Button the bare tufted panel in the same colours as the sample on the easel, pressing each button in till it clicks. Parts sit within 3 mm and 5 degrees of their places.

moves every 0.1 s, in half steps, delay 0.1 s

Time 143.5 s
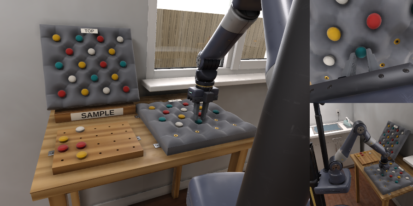C522 R547584421500600500593500538021e557462366

hold
hold
hold
R500502497
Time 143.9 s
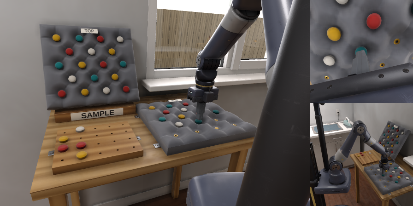C522 R547584421500600500593500538000e557462366

R500510497
R502514499
R502512499
R502514499
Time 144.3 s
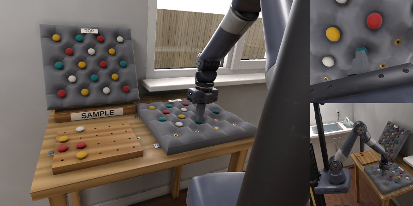C522 R547585421500600500593500538000e557462367

hold
hold
R502494499
R498474497500500500540
R482466486500500500540
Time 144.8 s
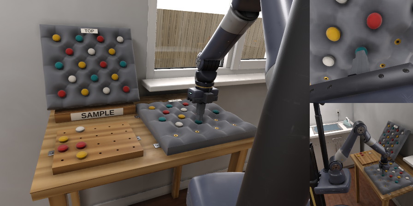C522 R547584421500600500593500538000e557462367

R461472475500500500540
R438484462500500500532
R421490452
R412494444
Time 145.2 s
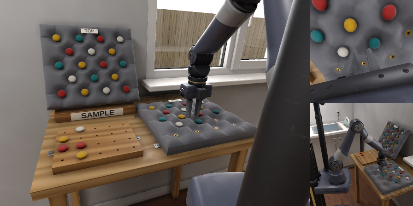C522 R537579415500600500593500538031e554459360

R408496442
R409498443
R410500445
R406500443
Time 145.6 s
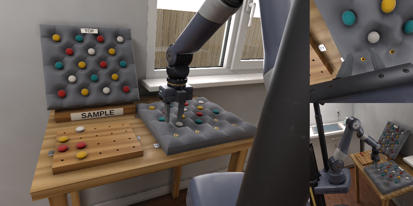C522 R514579402501600500593499538041e543457353

R409500443
R409498443
R409498443
R409500443
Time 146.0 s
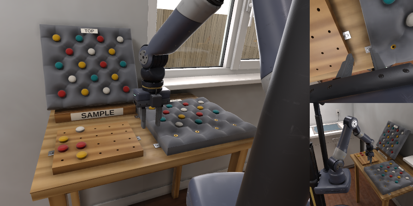C522 R496579391501600500593499538041e536457349

R409500443
R409498443
R410498445
R409500443
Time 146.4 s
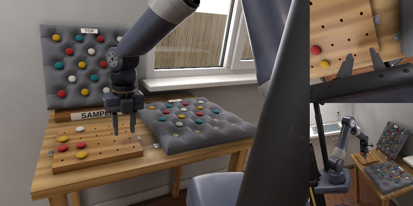C522 R473579377501600500593499538041e523461343

R410506445
R416510449
R425514454
R446514466
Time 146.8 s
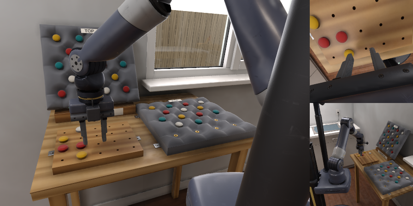C522 R455581366501600501593499538041e513467339

R467512477
R487506490
hold
hold
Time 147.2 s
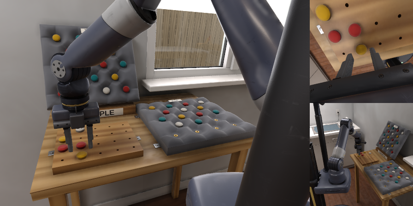C522 R450583363500600500593499538041e509469338

hold
hold
hold
R504498502
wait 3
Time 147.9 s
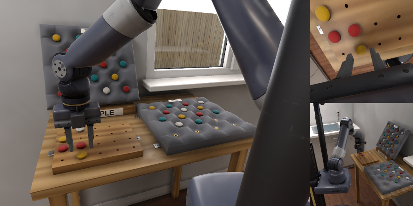C522 R450583364500600500593500538041e510469338

R500518500
R500534500
R502532499
R502516499
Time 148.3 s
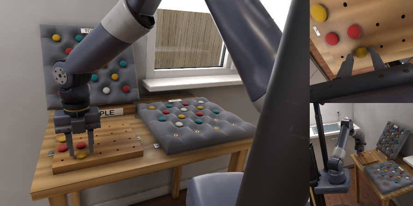C522 R450588364500600500593499538041e508471339

R502506499
R503502500
hold
R502498499498500501480
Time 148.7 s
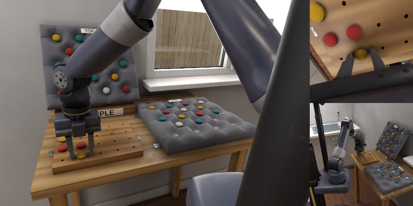C522 R450589364500600500593500538041e507472339

R502498499
R503498500500500500500
hold
hold
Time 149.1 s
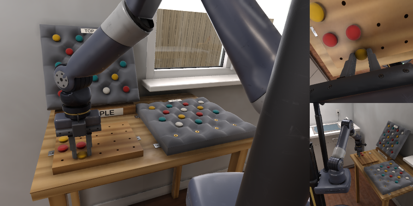C522 R450589364500600500593500538028e507472339

hold
R502492499
R502480499
R502462499
R502448499
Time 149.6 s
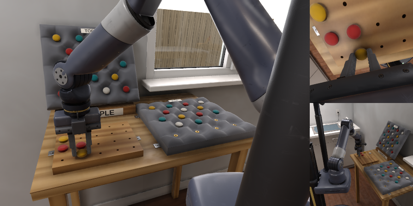C522 R450585363500600500593500538028e509470338

R512444506
R531454517
R553468530
R574482541
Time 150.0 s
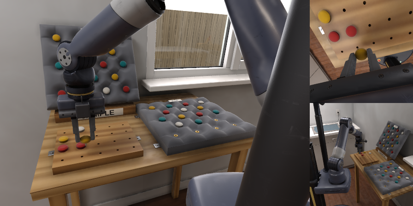C522 R456575367500600500593500538028e516464338

R588490549
R593496550
R594498551
R593498553
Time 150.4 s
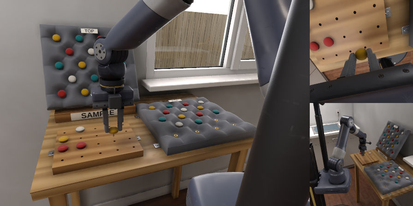C522 R476574378500600499593501538028e527458341

R596500553502500499500
R594500551
R594498551
R594498551
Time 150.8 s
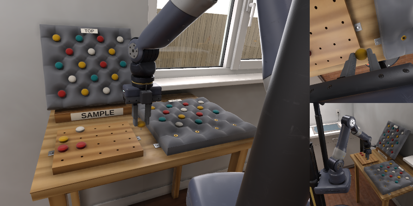C522 R494574388500600500593500538028e535456344

R594500551
R596500553
R596498553
R596498550
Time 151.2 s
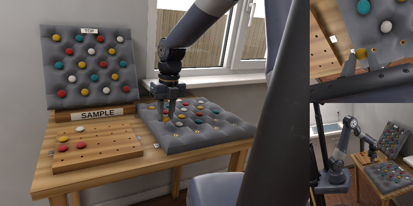C522 R514574400500600499593501538028e544455348

R594500551
R594500551502500499500
R594500551
R594498551
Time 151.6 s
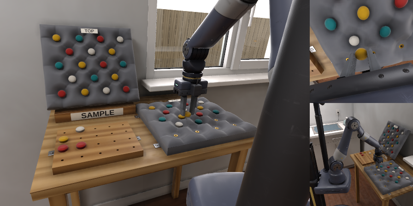C522 R537574412500600500593500538028e554455355

R594498551
R592498551
R588500549
R585500546
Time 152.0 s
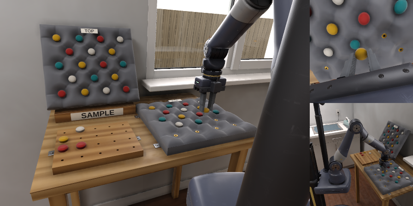C522 R557574423500600500593501538028e562458361

R568498536
R547498525
R525498513
hold
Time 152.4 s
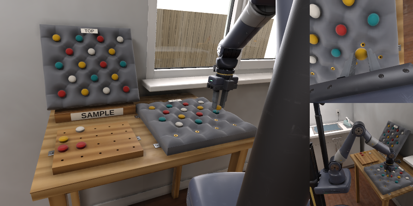C522 R568574429500600500593500538028e566460365

hold
hold
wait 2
R499500496
hold
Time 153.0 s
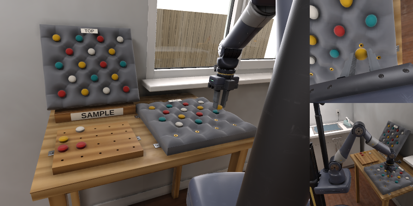C522 R568574430500600500593500538028e567460365

hold
hold
R500522500
R500544500
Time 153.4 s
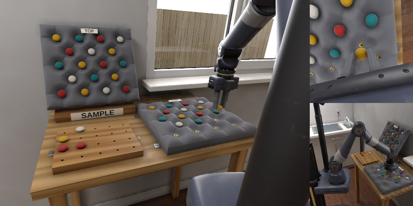C522 R568576429500600500593500538028e567461366

R500546500
R500534500
R502522499
R500514497
